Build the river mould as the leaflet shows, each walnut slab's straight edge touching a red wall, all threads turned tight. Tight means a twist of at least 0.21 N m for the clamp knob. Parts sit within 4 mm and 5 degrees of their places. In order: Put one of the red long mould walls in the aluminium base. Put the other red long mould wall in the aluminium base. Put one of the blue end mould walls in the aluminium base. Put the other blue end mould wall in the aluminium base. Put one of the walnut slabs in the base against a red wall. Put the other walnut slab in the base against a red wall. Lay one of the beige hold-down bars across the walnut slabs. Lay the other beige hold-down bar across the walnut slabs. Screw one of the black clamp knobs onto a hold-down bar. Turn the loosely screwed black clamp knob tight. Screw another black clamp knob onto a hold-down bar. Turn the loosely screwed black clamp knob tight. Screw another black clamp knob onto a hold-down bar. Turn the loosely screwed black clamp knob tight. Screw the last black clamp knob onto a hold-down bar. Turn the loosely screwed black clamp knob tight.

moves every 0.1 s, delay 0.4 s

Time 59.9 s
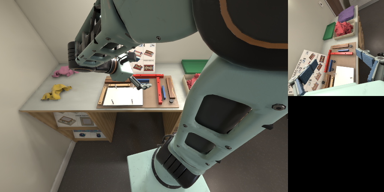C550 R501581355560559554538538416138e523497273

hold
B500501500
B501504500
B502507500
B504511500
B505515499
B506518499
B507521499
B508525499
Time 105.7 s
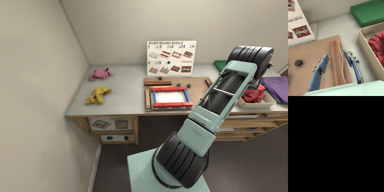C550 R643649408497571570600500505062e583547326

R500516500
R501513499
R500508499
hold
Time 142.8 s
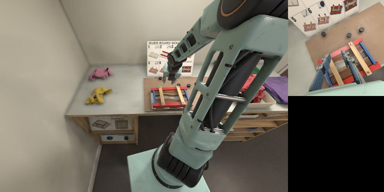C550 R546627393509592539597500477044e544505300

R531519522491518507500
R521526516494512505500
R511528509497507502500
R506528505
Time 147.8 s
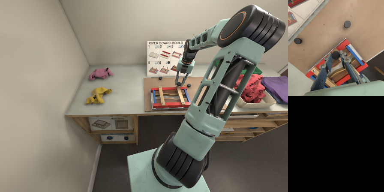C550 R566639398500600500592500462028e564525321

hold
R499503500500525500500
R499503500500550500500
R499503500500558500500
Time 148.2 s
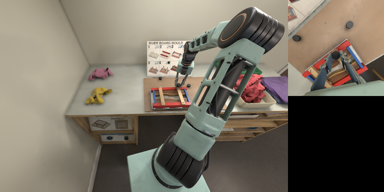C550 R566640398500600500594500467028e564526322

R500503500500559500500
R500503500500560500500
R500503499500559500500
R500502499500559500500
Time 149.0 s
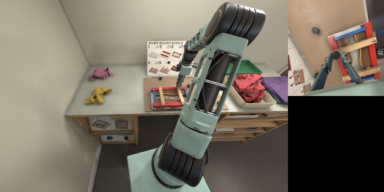C550 R566641398500600500486500401028e554523325

R499502498500560500500
R499502498500559500500
R499502497500559500500
R499502497500561500500
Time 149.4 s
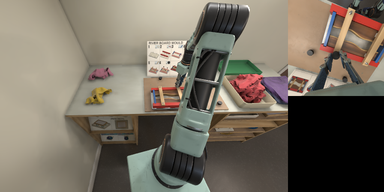C550 R566641398500600500414500449028e547523327

R498502497499560501500
R498502498499560501500
R498502498500559501500
R497502498500560501500
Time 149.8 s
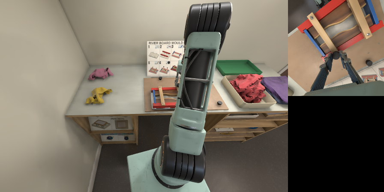C550 R566641398500600501403500525028e540523329

R497502498500560501500
R497502498500560501500
R497502499500560500500
R497502499500559500500
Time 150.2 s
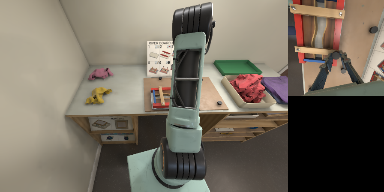C550 R566641398500600500459500591028e532524331

R497501499500559500500
R497501499500560500500
R498501500501560500500
R498501500501559500500
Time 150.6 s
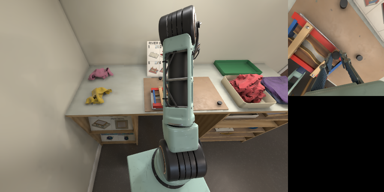C550 R566641398500600500547500589028e525527334

R498501500500556500500
R498501500500534500500
R498501500500512500500
hold
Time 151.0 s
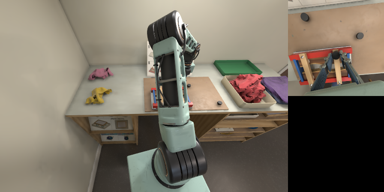C550 R566641398500600500600500508028e518531336

R499501500
R499501500500500500510
R499501500500500500509
hold
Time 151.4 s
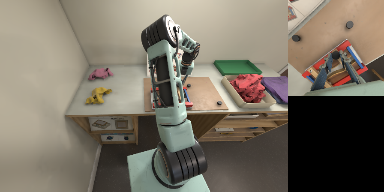C550 R566641398500600500594500467028e514534338

hold
R500500500500496500506
R500500500500475500500
R501500500499453500500
R501500500499444500500
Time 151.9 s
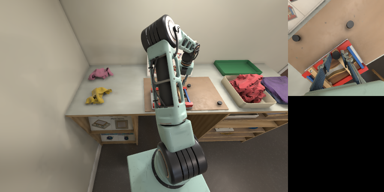C550 R566641398500600500594500467038e514534338

R500500501500442500500
R500500501500442500500
R500500500500442500500
R500500500500441500500
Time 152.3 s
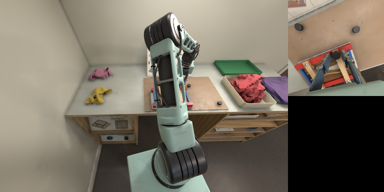C550 R566641398500600500600500504044e517532337

R500499500500441501500
R500500500500442501500
R500500500500442500500
R500500500500441500500
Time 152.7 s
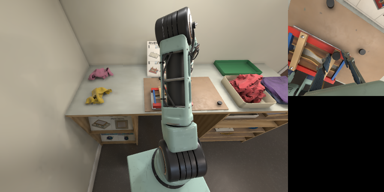C550 R566641398500600500560500580044e524528334

R500500500500442500500
R500500500499441500500
R500500500499441500500
R500500500500441500500
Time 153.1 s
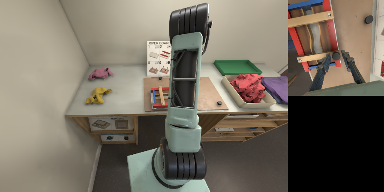C550 R566641398500600500474500597044e532525332

R500500500500442500500
R500500500500441500500
R500500500500442500500
R500500500500441500500
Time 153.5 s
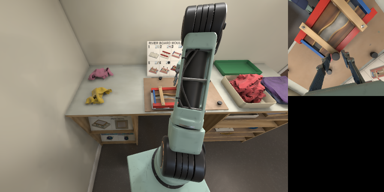C550 R566641398500600500414500551044e539523330

R500500500499441500500
R500501500499442500500
R500500500500446500475
R501499500500469500500
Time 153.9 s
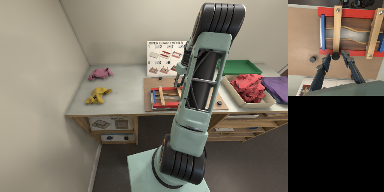C550 R566641398500600500411500454044e546523327

R500500500500495500500
R499501500500525501500
R499501499500548501500
R499501499500557500500
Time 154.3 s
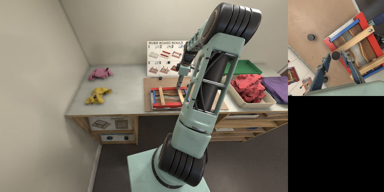C550 R566641398500600500478500402043e553523325

R499501499500559500500
R499501499500560500500
R499501499500558500500
R499501499500558500500
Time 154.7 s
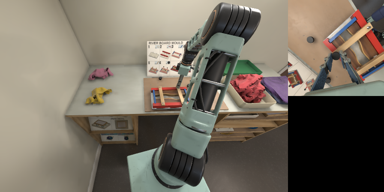C550 R566641398500600500461500408028e551523326

R499501499500559500500
R499501499500559500500
R499501499500559500500
R499501499500558500500
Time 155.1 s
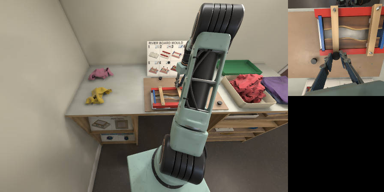C550 R566641398500600500401500483028e544523328

R499501499500558500500
R499501499500559500500e479505507
R499501499500558500500
R499501499500559500500
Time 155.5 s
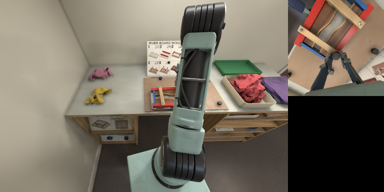C550 R566641398500600500419500558028e537524330

R499501499500558500500
R499501499500560500500
R499501499500559499500
R499501499500559499500
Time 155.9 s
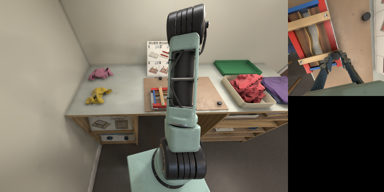C550 R566641398500600500505500600028e529526333

R499501499500559500500
R499501499500559499500
R499501499500554499500
R499501499500534499500
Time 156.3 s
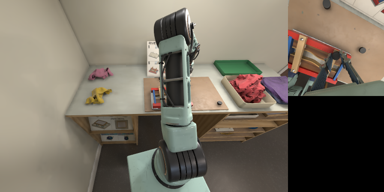C550 R566641398500600500581500559028e521529336

R499501499500511499500
hold
hold
R499501499500500500510
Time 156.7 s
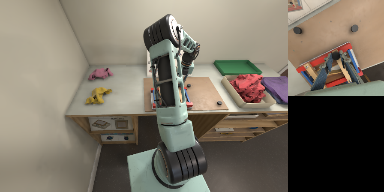C550 R566642398500600500597500476028e515534338

R499501499500500500509
hold
hold
R500499500499496500507
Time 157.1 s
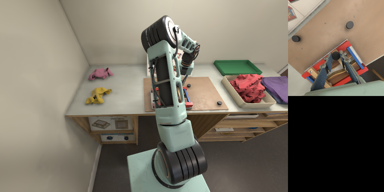C550 R566642398500600500594500466028e514534338

R500499500499475500500
R501500500500453500500
R501500500500443500500
R500500500500442500500
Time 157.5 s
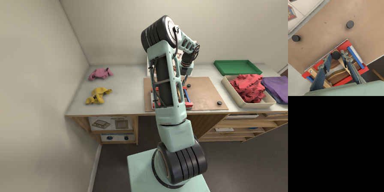C550 R566642398500600500594500466037e514534338

R500500501500441500500
R500500500500441500500
R500500500500442500500
R500500500500441500500
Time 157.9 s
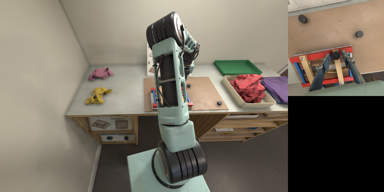C550 R566642398500600500597500524044e518531337

R500500500500441500500
R500500500499441500500
R500500500499441500500
R500500500500441501500
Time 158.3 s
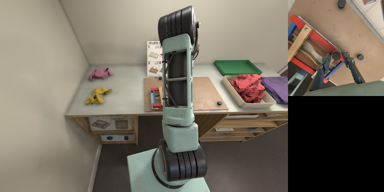C550 R566642398500600500551500586044e526527334

R500499499500442501500
R500500500500442500500
R500500500500442500500
R500500500499442500500
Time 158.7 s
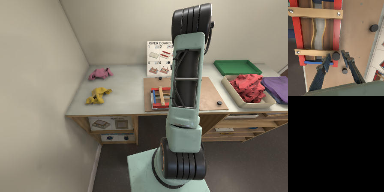C550 R566642398501600500454500589044e533525331

R500500500500442500500
R500500500500442500500
R500500500500441500500
R500500500500442500500
